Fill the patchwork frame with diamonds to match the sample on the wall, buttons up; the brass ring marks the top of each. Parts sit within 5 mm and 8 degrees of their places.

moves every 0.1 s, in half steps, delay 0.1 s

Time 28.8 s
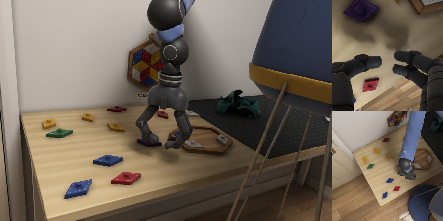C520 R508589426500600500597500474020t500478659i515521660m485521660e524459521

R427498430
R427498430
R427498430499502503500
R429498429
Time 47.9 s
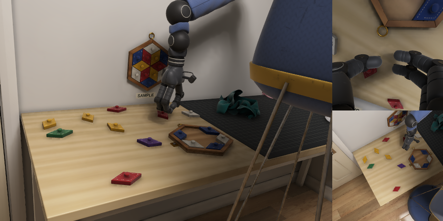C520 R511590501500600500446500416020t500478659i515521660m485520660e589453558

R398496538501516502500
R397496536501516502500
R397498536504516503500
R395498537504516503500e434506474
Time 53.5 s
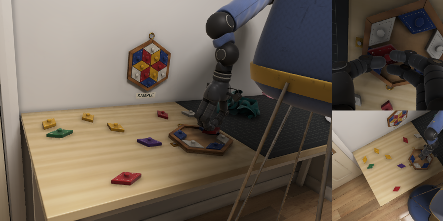C520 R551593476498600502426500433003t500485658i515513660m485509659e604465560

hold
R498504496
R498510496
R501518497
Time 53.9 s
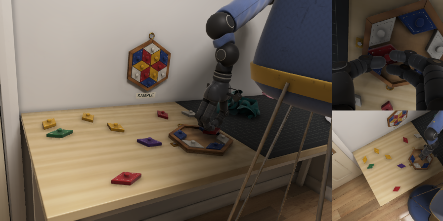C520 R552593476498600502426500433003t500485658i515512660m485508659e604465560

R501522497
R502516499
R505508502
R504504500
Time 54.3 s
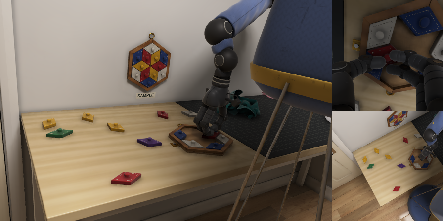C520 R552598476498600502426500433003t500485658i515512660m485508659e605469559

R502502499
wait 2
R501500497t500502499i500496498
R501502497t500501500i500499500
Rt500499500i500501500m500501500
Rt500498500i500502500m500503500
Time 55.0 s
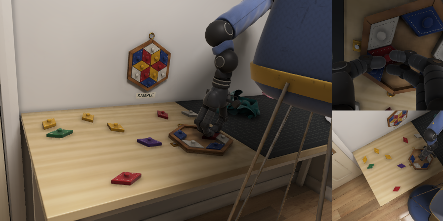C520 R552599476498600502426500433003t500485658i515513660m485508659e606469559

Rt500496500i500504500m500504500
Rt500495500i500505501m500505500
Rt500492501i500508501m500510500
Rt500492502i500508502m500509501
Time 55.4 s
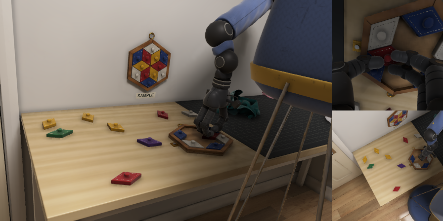C520 R552599476498600502426500433011t500481658i515516659m485512659e606470559

R499494498i500508502
R499484498t500495502
R497470506502496499500t500498500i500502500e508474507
R494454523502486499500t500503499i500498499e523456510
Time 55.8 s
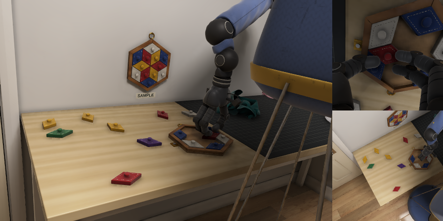C520 R552597477498600502426500433026t500474660i515524661m485520660e606469559

R487454548500476500500t500504499e549448511
R479472572499472498500i500497500e563454512
R477486589499468498500t500502500e565462507
R475492594499468498500
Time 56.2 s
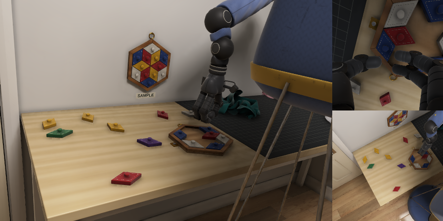C520 R549590487498600502437500422021t500477658i515522660m485520660e613459561

R472496594499468498500
R474496593502466499500
R476498592502466499500
R476500592502468499500e521482500
